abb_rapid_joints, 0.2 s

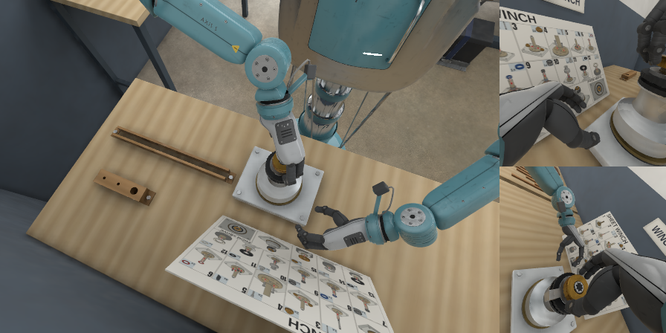R joints 96 32 -112 116 49 -50 62, 425 -48 205, -1 -4 -100, 77 64 -3, 57, tips 15 10 124, 21 82 126, 4 82 125. L joints 45 30 -66 68 108 -32 -10, 500 58 82, -26 -66 -71, -92 39 -3, 54, tips 15 -12 124, 21 -81 125, 5 -81 126. Torso joints 438. Base. Camera 643 -20 725, -32 -17 -93, -39 92 -4
T_ROB_R: MoveAbsJ [95.6,31.8,-112.5,116.2,49.5,-49.6,62.1], vmax, fine, tool0;
T_ROB_R: g_MoveTo 57.2;
T_ROB_R: Set_thumb [14.9,10.0,124.3];
T_ROB_R: Set_index [21.0,81.9,125.6];
T_ROB_R: Set_middle [4.1,82.5,125.4];
T_ROB_L: MoveAbsJ [45.4,29.8,-66.3,67.8,108.0,-31.6,-10.2], vmax, fine, tool0;
T_ROB_L: g_MoveTo 54.4;
T_ROB_L: Set_thumb [15.4,-12.1,124.2];
T_ROB_L: Set_index [21.2,-81.5,125.2];
T_ROB_L: Set_middle [4.5,-81.4,125.7];
Set_torso [438.3];
Set_base [0.0,0.0,0.0];

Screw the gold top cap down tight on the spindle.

T_ROB_R: MoveAbsJ [101.1,31.9,-119.5,111.9,63.7,-32.9,37.4], vmax, fine, tool0;
T_ROB_R: g_MoveTo 56.4;
T_ROB_R: Set_thumb [15.3,11.0,124.3];
T_ROB_R: Set_index [21.0,81.8,125.6];
T_ROB_R: Set_middle [4.1,83.3,125.4];
T_ROB_L: MoveAbsJ [45.3,29.6,-66.1,67.4,108.2,-31.7,-10.6], vmax, fine, tool0;
T_ROB_L: g_MoveTo 54.9;
T_ROB_L: Set_thumb [15.7,-12.1,123.9];
T_ROB_L: Set_index [21.2,-81.6,125.2];
T_ROB_L: Set_middle [4.5,-80.7,125.6];
Set_torso [439.8];
Set_base [0.2,-0.1,0.0];
